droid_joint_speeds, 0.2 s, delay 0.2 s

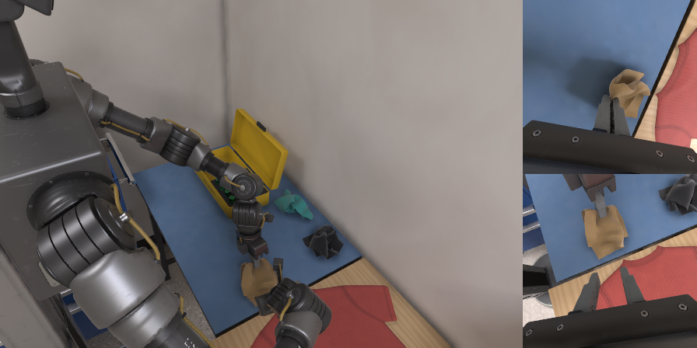R joints 22 44 -43 102 -60 -22 32, 434 -219 140, 18 50 -85, 97 -20 9, 34. L joints 51 -4 -83 55 -61 -32 137, 479 -49 71, 6 -16 -99, 4 -99 16, 3. Torso joints 931. Base. Camera 88 -672 1072, 41 64 -65, 85 -52 3

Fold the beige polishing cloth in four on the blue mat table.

[0.00, 0.00, 0.00, 0.00, 0.00, 0.00, 0.00, 0.69, 0.05, 0.02, 0.05, 0.16, -0.15, -0.08, 0.12, 0.95, 0.000, 0.000, 0.000, 0.00]
